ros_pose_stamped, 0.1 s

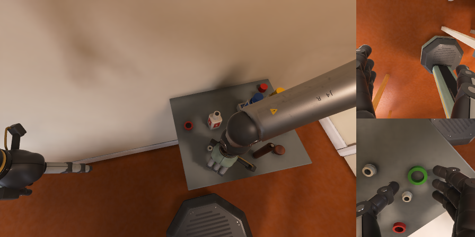R 392 -81 56, 0 0 -100, -70 72 0, 52, tips 0 -36 145, 23 35 146, 0 34 147, -23 34 146. L 411 381 277, 0 0 -100, 0 -100 0, 126, tips 0 76 145, 23 -74 147, 0 -74 147, -23 -74 147. Base. Camera 295 65 707, 41 -4 -91, -22 -97 -6
right_pose: {position: {x: 0.3920, y: -0.0808, z: 0.0559}, orientation: {x: -0.376, y: 0.927, z: 0.000, w: 0.000}}
right_gripper: {position: 0.0520}
right_thumb: {thumb_x: 0.0000, thumb_y: -0.0356, thumb_z: 0.1449}
right_index: {index_x: 0.0230, index_y: 0.0346, index_z: 0.1461}
right_middle: {middle_x: 0.0000, middle_y: 0.0341, middle_z: 0.1466}
right_ring: {ring_x: -0.0230, ring_y: 0.0345, ring_z: 0.1462}
left_pose: {position: {x: 0.4113, y: 0.3812, z: 0.2771}, orientation: {x: 1.000, y: 0.000, z: -0.001, w: 0.001}}
left_gripper: {position: 0.1261}
left_thumb: {thumb_x: 0.0000, thumb_y: 0.0757, thumb_z: 0.1449}
left_index: {index_x: 0.0230, index_y: -0.0741, index_z: 0.1465}
left_middle: {middle_x: 0.0000, middle_y: -0.0741, middle_z: 0.1465}
left_ring: {ring_x: -0.0230, ring_y: -0.0741, ring_z: 0.1465}
base: {forward: 0.0000, left: 0.0000, turn_left: 0.000}

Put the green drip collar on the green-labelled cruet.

right_pose: {position: {x: 0.3928, y: -0.0746, z: 0.0416}, orientation: {x: -0.375, y: 0.927, z: 0.001, w: 0.003}}
right_gripper: {position: 0.0526}
right_thumb: {thumb_x: 0.0000, thumb_y: -0.0356, thumb_z: 0.1450}
right_index: {index_x: 0.0230, index_y: 0.0341, index_z: 0.1461}
right_middle: {middle_x: 0.0000, middle_y: 0.0344, middle_z: 0.1466}
right_ring: {ring_x: -0.0230, ring_y: 0.0348, ring_z: 0.1463}
left_pose: {position: {x: 0.4113, y: 0.3810, z: 0.2772}, orientation: {x: 1.000, y: 0.000, z: -0.001, w: 0.001}}
